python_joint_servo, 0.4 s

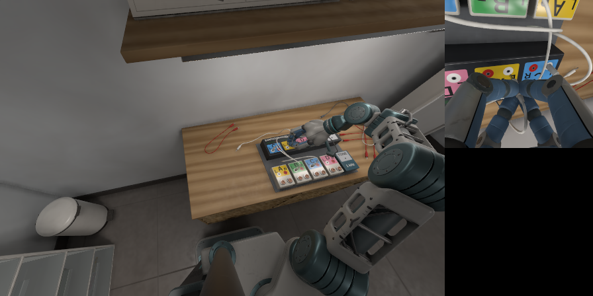R joints -44 0 38 81 -53 56 -52, 351 523 114, -39 26 -89, -69 56 46, 5, tips 0 -12 156, 11 0 158, 0 12 157, -11 0 158. Torso joints 523. Base. Head 78 60. Camera -46 228 698, 10 49 -87, 98 -21 0
arm.servo_j([-0.761, -0.002, 0.666, 1.410, -0.925, 0.970, -0.899])
arm.gripper.move(0.005)
arm.move_thumb(0.000, -0.012, 0.156)
arm.move_index(0.011, 0.000, 0.158)
arm.move_middle(0.000, 0.012, 0.157)
arm.move_ring(-0.011, 0.000, 0.158)
torso.move(0.523)
base.move(0.000, 0.000, 0.000)
head.move(1.363, 1.048)

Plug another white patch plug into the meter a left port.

arm.servo_j([-0.761, -0.009, 0.676, 1.426, -0.892, 0.951, -0.932])
arm.gripper.move(0.000)
arm.move_thumb(0.000, 0.017, 0.135)
arm.move_index(-0.033, 0.000, 0.119)
arm.move_middle(0.000, -0.030, 0.121)
arm.move_ring(0.033, 0.000, 0.119)
